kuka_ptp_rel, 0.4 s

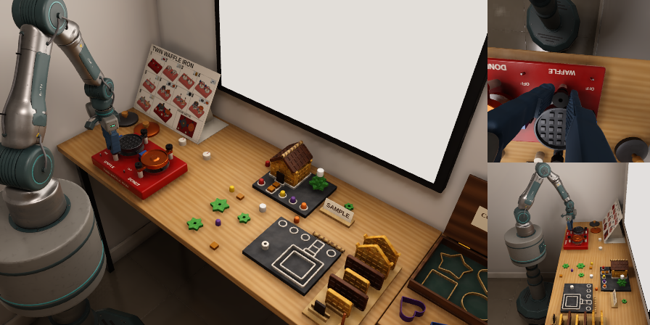R joints -32 30 126 0 24 39, 391 227 101, -1 0 -100, 12 99 0, 25. Torso joints 271. Base. Camera -185 -1105 1139, 53 56 -63, 73 -68 0

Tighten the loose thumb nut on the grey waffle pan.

PTP_REL {A1 -0.20, A2 -0.13, A3 -0.19, A4 0.45, A5 0.34, A6 -3.65}
GRIP(40.4)
